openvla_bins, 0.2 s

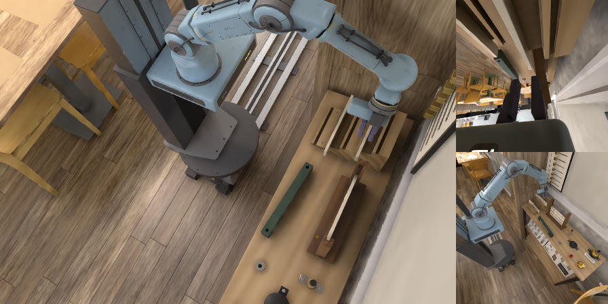R 386 -44 1031, -11 75 66, 87 39 -31, 19. Base. Camera 2021, -15 -38 -91

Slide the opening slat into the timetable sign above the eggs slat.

134 129 142 128 128 128 67 128 128 128
